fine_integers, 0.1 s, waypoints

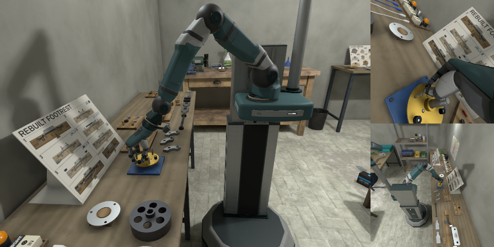R 318 -515 51, 0 -1 -100, 43 -90 0, 3, tips 16 35 124, 16 59 125, 7 45 63. Base. Camera 1022 -243 508, -92 -10 -39, -10 99 -4
31805,-51490,5108,30606,6857,-9,288,1576,3451,12445,1579,5950,12529,685,4528,6302,0,0,0

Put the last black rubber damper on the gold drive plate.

31797,-51480,5109,30720,6766,36,911,1584,3025,12436,1575,6355,12521,682,4534,6300,91,0,-1
